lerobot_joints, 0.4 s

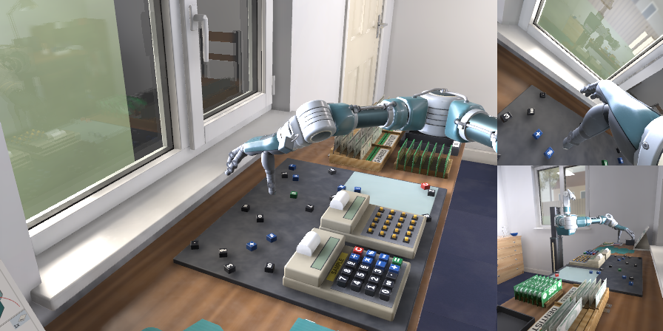R joints 87 47 -85 98 46 -62 59, 675 -154 940, 25 0 -97, 97 2 25, 96, tips 15 -12 123, 21 106 124, 4 106 125, -13 107 122, -28 104 102. Torso joints 597. Base. Camera 224 684 1413, 43 -80 -42, -88 -47 -1
{"j1.pos": 87.3, "j2.pos": 47.4, "j3.pos": -84.9, "j4.pos": 98.2, "j5.pos": 45.9, "j6.pos": -62.4, "j7.pos": 59.4, "grip.pos": 100, "thumb_x.pos": 15.0, "thumb_y.pos": -12.1, "thumb_z.pos": 123.1, "index_x.pos": 21.1, "index_y.pos": 105.7, "index_z.pos": 124.2, "middle_x.pos": 4.0, "middle_y.pos": 106.4, "middle_z.pos": 125.3, "ring_x.pos": -12.5, "ring_y.pos": 106.7, "ring_z.pos": 121.6, "little_x.pos": -28.2, "little_y.pos": 104.4, "little_z.pos": 102.2, "t1.pos": 596.7, "forward.pos": 0.0, "left.pos": 0.0, "turn_left.pos": 0.0}

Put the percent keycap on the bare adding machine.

{"j1.pos": 87.6, "j2.pos": 44.9, "j3.pos": -83.9, "j4.pos": 96.0, "j5.pos": 51.3, "j6.pos": -79.2, "j7.pos": 70.7, "grip.pos": 100, "thumb_x.pos": 14.9, "thumb_y.pos": -12.0, "thumb_z.pos": 123.1, "index_x.pos": 21.1, "index_y.pos": 105.6, "index_z.pos": 124.3, "middle_x.pos": 3.9, "middle_y.pos": 106.3, "middle_z.pos": 125.3, "ring_x.pos": -12.6, "ring_y.pos": 106.7, "ring_z.pos": 121.6, "little_x.pos": -28.2, "little_y.pos": 104.3, "little_z.pos": 102.2, "t1.pos": 596.8, "forward.pos": 0.0, "left.pos": 0.0, "turn_left.pos": 0.0}
